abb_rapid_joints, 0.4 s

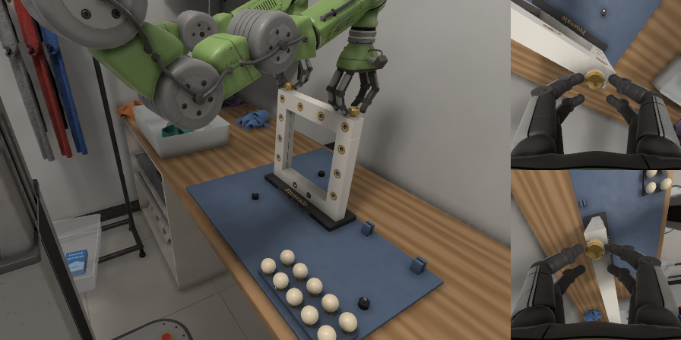R joints -9 40 58 14 123 144 -38, 647 -112 1138, 1 0 -100, -98 18 -1, 35, tips 19 -25 146, 18 25 147, -18 26 146, -18 -26 146. L joints -5 42 47 26 116 153 61, 656 150 1137, 0 0 -100, -51 86 0, 35, tips 18 25 146, 18 -25 147, -18 -26 146, -18 26 147. Torso joints 800. Base. Camera 40 -646 1391, 46 74 -50, 86 -52 2
T_ROB_R: MoveAbsJ [-8.7,39.8,57.6,13.9,123.0,143.9,-37.6], vmax, fine, tool0;
T_ROB_R: g_MoveTo 34.5;
T_ROB_R: Set_thumb [18.8,-25.1,146.5];
T_ROB_R: Set_index [18.4,25.4,146.6];
T_ROB_R: Set_middle [-18.4,26.0,146.4];
T_ROB_R: Set_ring [-18.4,-25.5,146.4];
T_ROB_L: MoveAbsJ [-4.8,41.8,47.3,25.9,115.8,152.6,61.2], vmax, fine, tool0;
T_ROB_L: g_MoveTo 34.6;
T_ROB_L: Set_thumb [18.2,25.4,146.2];
T_ROB_L: Set_index [18.4,-25.1,146.9];
T_ROB_L: Set_middle [-18.4,-25.7,146.3];
T_ROB_L: Set_ring [-18.4,25.5,146.6];
Set_torso [800.4];
Set_base [0.0,0.0,0.0];

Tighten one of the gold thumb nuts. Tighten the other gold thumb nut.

T_ROB_R: MoveAbsJ [-8.5,36.2,70.3,1.6,127.7,137.4,-87.9], vmax, fine, tool0;
T_ROB_R: Set_thumb [18.8,-25.6,146.9];
T_ROB_R: Set_index [18.4,25.3,146.7];
T_ROB_R: Set_middle [-18.4,25.6,146.5];
T_ROB_R: Set_ring [-18.4,-24.9,146.6];
T_ROB_L: MoveAbsJ [-4.2,37.8,47.6,33.4,103.5,166.0,103.7], vmax, fine, tool0;
T_ROB_L: g_MoveTo 34.8;
T_ROB_L: Set_thumb [18.4,26.3,146.0];
T_ROB_L: Set_index [18.4,-25.0,146.9];
T_ROB_L: Set_middle [-18.4,-26.0,146.3];
T_ROB_L: Set_ring [-18.4,25.7,145.9];
Set_torso [799.5];
Set_base [0.1,0.1,0.0];
